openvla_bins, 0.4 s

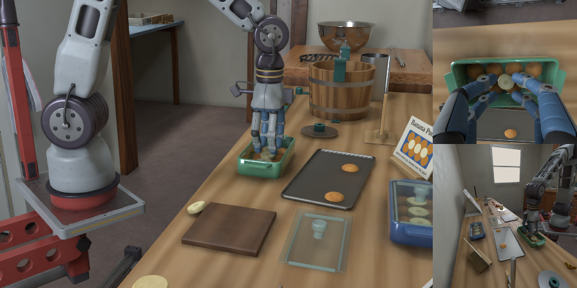R 119 2 1100, 2 94 34, 33 -32 89, 24, tips 18 -20 146, 18 20 146, -18 20 146, -18 -20 147. Base. Camera 422, -1 -94 -34

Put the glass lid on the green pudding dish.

137 130 73 128 128 128 51 128 128 128 128 128 128 128 128 128 128 128 128 128 128 128
